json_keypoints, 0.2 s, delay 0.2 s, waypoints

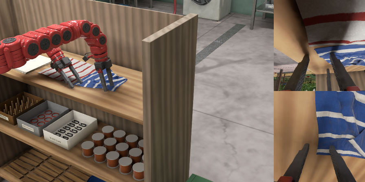R 718 -21 1004, 13 -15 -98, 75 66 0, 50. L 587 92 995, 34 -61 -72, 87 49 0, 50. Camera 232 -1536 1838, 34 81 -48, 92 -40 -2
{"right": {"points": [702.7, -2.9, 1121.2, 692.2, -44.6, 1003.8, 744.8, 1.6, 1003.6]}, "left": {"points": [546.2, 164.6, 1081.3, 617.9, 108.7, 995.4, 557.0, 74.4, 995.4]}}

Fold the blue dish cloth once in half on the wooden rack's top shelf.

{"right": {"points": [702.5, -2.3, 1111.1, 692.2, -44.4, 993.9, 744.8, 1.7, 993.6]}, "left": {"points": [546.5, 164.4, 1079.5, 617.7, 108.6, 993.2, 556.7, 74.2, 993.6]}}
